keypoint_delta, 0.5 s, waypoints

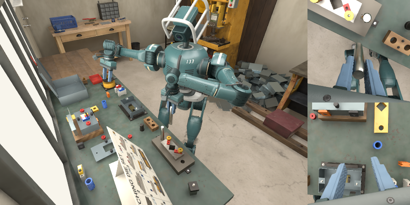R -319 532 959, -20 95 -24, -75 0 66, 44. L 78 585 689, 0 100 1, -73 0 68, 19. Base. Camera 788, -2 61 79, 100 3 0

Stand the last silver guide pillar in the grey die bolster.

R500500500 L543521316514500485487499511 B500500500
